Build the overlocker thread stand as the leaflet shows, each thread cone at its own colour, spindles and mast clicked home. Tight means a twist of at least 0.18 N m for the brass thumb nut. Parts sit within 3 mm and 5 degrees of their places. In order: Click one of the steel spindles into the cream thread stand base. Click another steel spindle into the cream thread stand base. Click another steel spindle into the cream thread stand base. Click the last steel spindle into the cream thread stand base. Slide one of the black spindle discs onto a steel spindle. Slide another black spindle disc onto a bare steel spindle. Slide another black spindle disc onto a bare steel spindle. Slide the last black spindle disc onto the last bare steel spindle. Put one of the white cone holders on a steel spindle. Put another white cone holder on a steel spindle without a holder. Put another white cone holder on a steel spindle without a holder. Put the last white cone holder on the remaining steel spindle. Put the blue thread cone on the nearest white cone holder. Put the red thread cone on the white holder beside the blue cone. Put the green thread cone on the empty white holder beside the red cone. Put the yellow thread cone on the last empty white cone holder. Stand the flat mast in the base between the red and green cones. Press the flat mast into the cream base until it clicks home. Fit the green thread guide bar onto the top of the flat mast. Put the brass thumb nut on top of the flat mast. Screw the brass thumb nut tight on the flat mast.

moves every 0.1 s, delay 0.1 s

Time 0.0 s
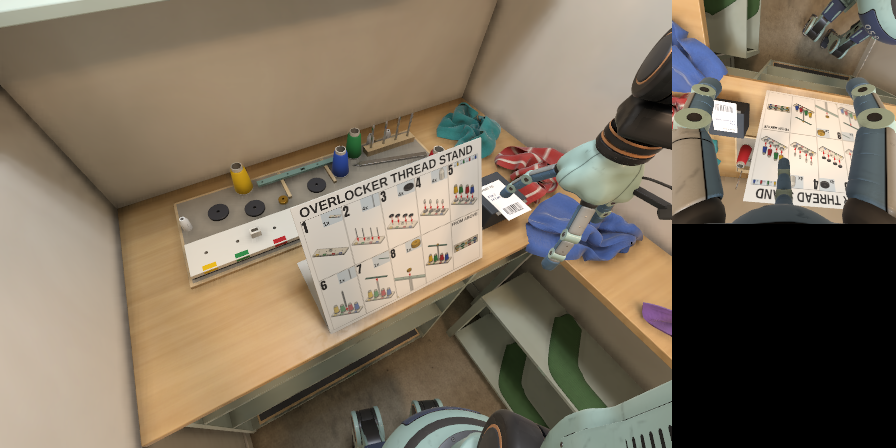C554 R588600323501600500401501488142t500418647i571541647m429541647e549507252

hold
R500496500
R500488501e500490499
R500480502501500500500e501480500
R500478503e502474500
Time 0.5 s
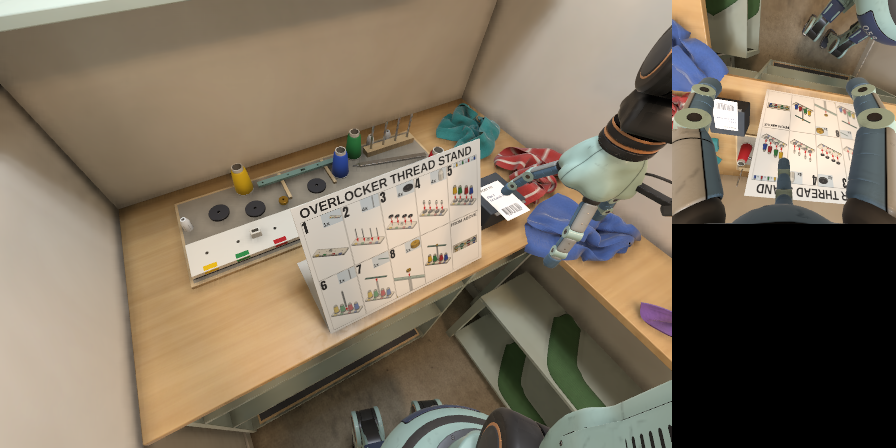C554 R588599324501600502401501488142t500418647i571541647m429541647e549507252

R500483502e503476502
R500490499499500500500e503482502
R500497497499500500500
R500502497
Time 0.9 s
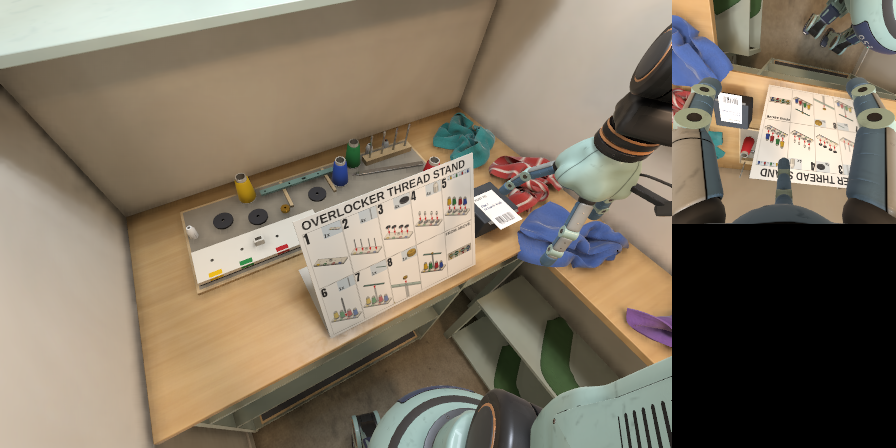C554 R588601324501600501401501488142t500418647i571541647m429541647e550506252

hold
hold
hold
B501499501
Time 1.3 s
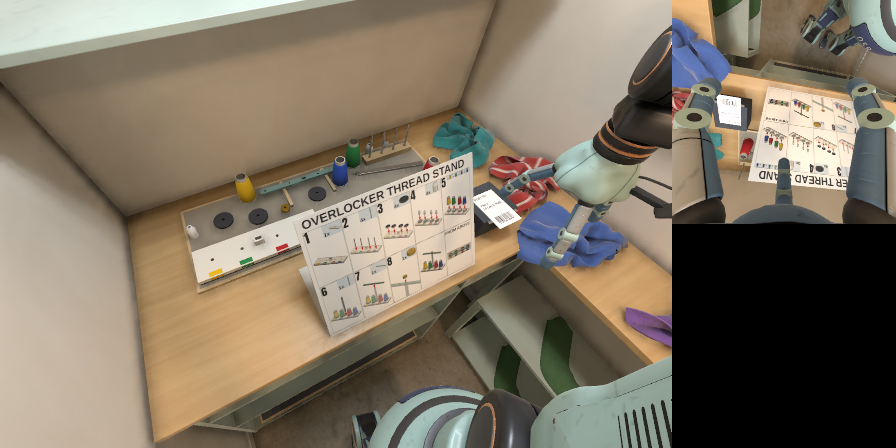C554 R588601324501600501401501488142t500418647i571541647m429541647e550506253

B502495507
B503489516
B506482527
B508476535
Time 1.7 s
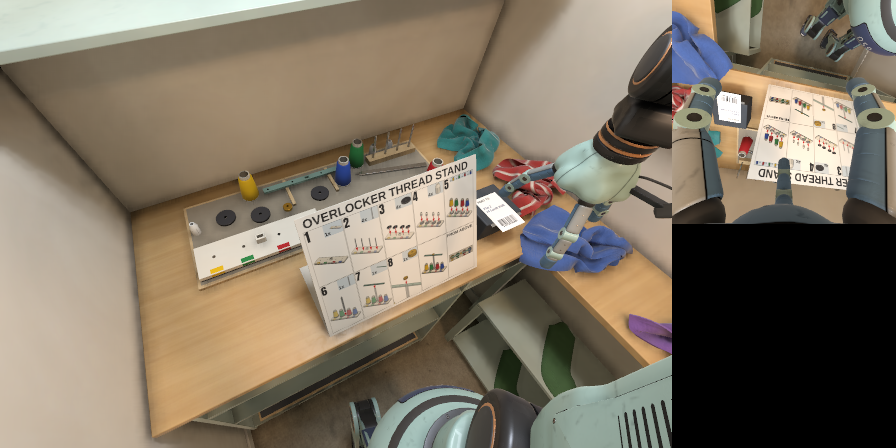C554 R588601324501600501401501488142t500418647i571541647m429541647e551506253

B510472542
B511469547
B511467549
B511467548
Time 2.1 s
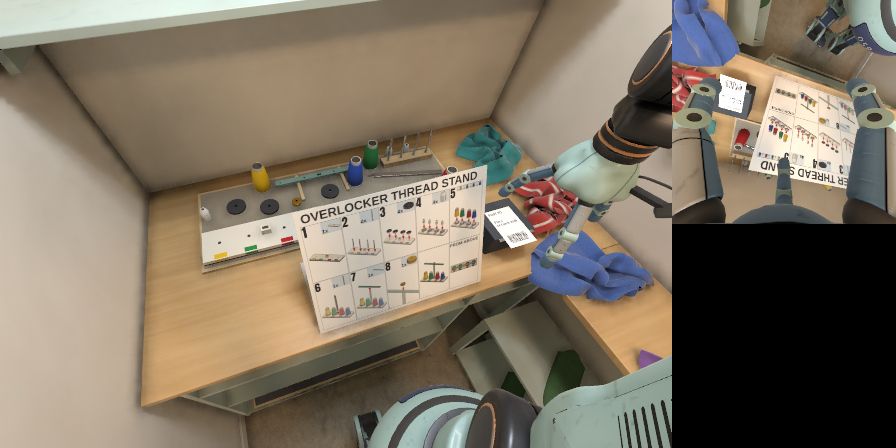C554 R588601324501600500401501488142t500418647i571541647m429541647e550506253

B511469546
B510472542
B508477534
B506482527
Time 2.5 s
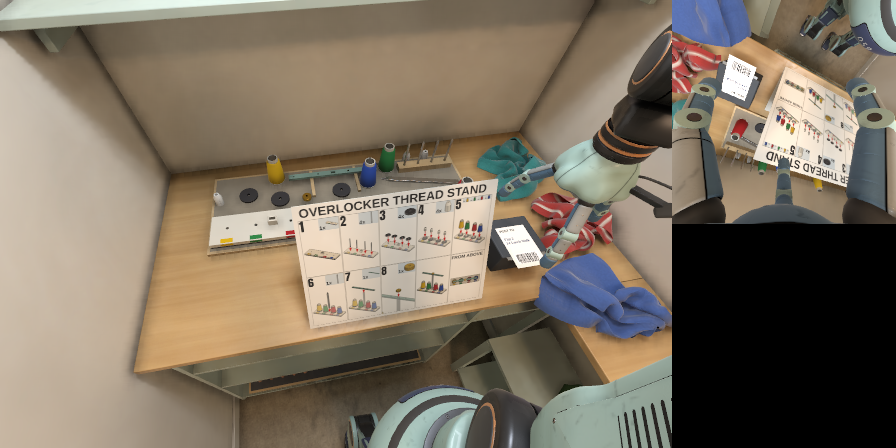C554 R588601324501600500401501488142t500418647i571541647m429541647e550506252

B504489517
B502496507
hold
hold
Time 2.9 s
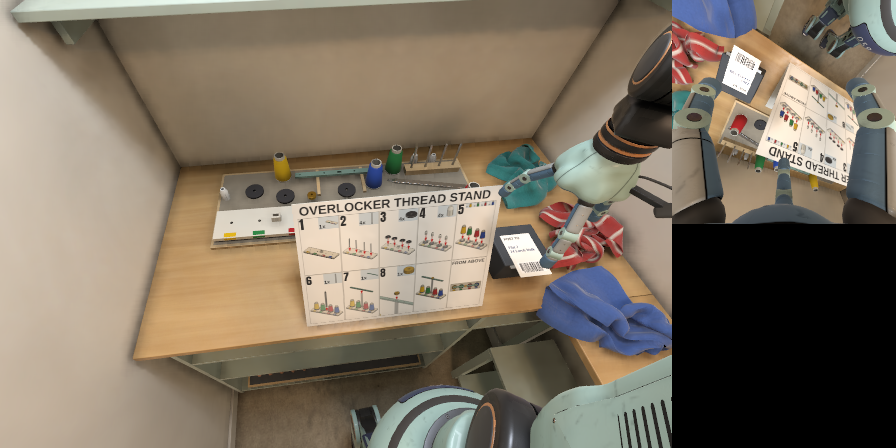C554 R588601324501600500401501488142t500418647i571541647m429541647e550506253

hold
hold
hold
hold
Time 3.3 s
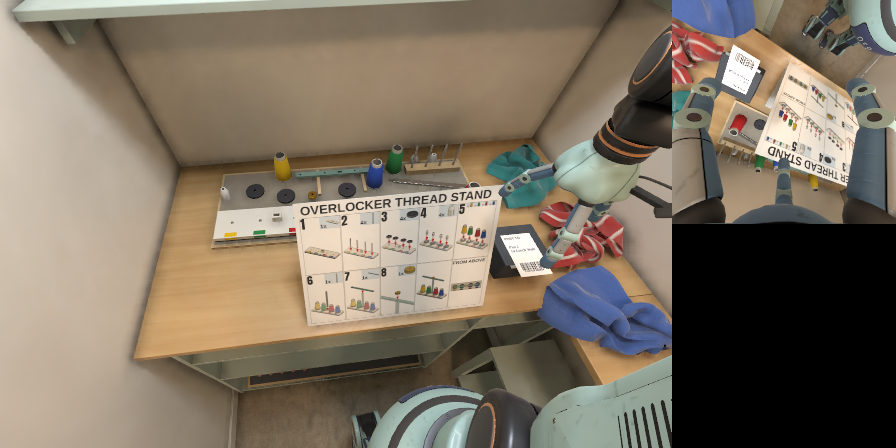C554 R588601324501600500401501488142t500418647i571541647m429541647e550506253

hold
hold
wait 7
R496500504t500505500i495497500m505497500
R492500508500501500500t500512500i490494500m510494500
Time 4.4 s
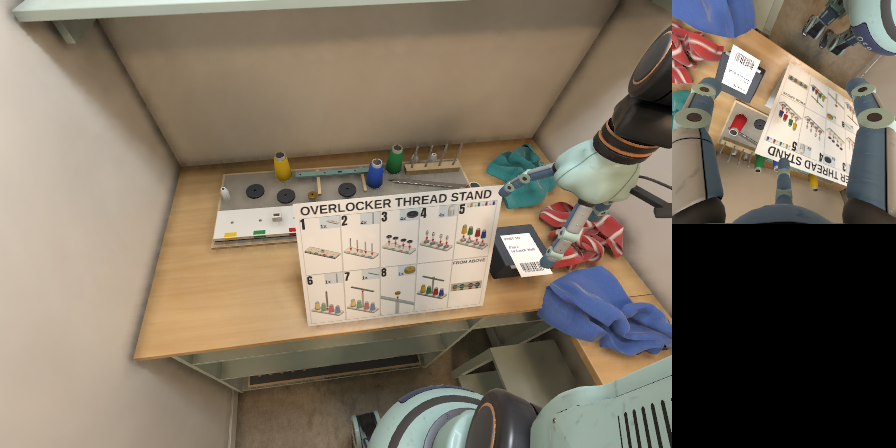C554 R588601324501600501401501488142t500418647i571541647m429541647e550506253

R488500513501502500500i490494500m510494500
R484500517501502500500t500509499i491495499m509495499
R482500522501502501500t500506500i491495500m509495500
R481500526501503501500t500506500i490495500m510495500
